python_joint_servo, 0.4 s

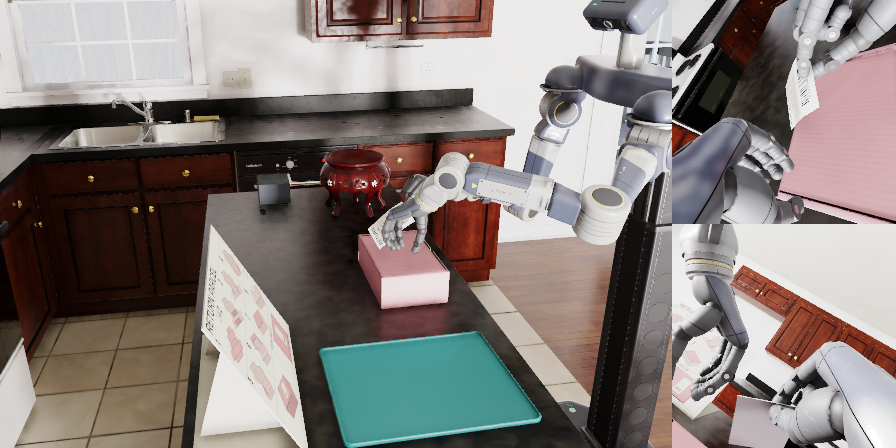R joints 13 18 -43 98 -20 -19 30, 594 15 199, 77 32 -55, 51 21 84, 0, tips 16 42 124, 18 52 125, 6 45 63, -10 43 56, -22 42 51. L joints 35 76 -74 68 86 -64 -24, 620 132 155, 1 -2 -100, -63 78 -2, 26, tips 15 -26 125, 21 -67 126, 4 -67 125, -12 -68 122, -27 -70 109. Torso joints 677. Base. Camera 995 1434 750, -15 -92 -37, -99 16 -2
right.servo_j([0.226, 0.307, -0.742, 1.713, -0.343, -0.340, 0.526])
right.gripper.move(0.000)
right.move_thumb(0.016, 0.042, 0.124)
right.move_index(0.018, 0.052, 0.125)
right.move_middle(0.006, 0.045, 0.063)
right.move_ring(-0.010, 0.043, 0.056)
right.move_little(-0.022, 0.042, 0.051)
left.servo_j([0.616, 1.334, -1.296, 1.187, 1.502, -1.110, -0.424])
left.gripper.move(0.026)
left.move_thumb(0.015, -0.026, 0.125)
left.move_index(0.021, -0.067, 0.126)
left.move_middle(0.004, -0.067, 0.125)
left.move_ring(-0.012, -0.068, 0.122)
left.move_little(-0.027, -0.070, 0.109)
torso.move(0.677)
base.move(0.000, 0.000, 0.000)

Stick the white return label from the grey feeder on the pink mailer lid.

right.servo_j([0.219, 0.294, -0.731, 1.699, -0.360, -0.317, 0.533])
right.move_thumb(0.021, 0.052, 0.120)
right.move_index(0.019, 0.040, 0.120)
right.move_middle(0.006, 0.044, 0.063)
left.servo_j([0.617, 1.334, -1.296, 1.190, 1.502, -1.110, -0.421])
